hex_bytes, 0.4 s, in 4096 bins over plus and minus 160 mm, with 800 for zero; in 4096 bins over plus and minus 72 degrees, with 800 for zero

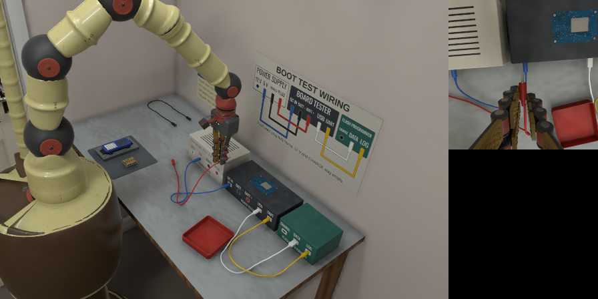R 57 887 1153, 0 100 1, 60 1 -80, 10. Base. Camera 1065, 5 59 80, 100 -8 0

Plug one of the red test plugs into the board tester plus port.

759B9CB918007FC7D5FF6800800800
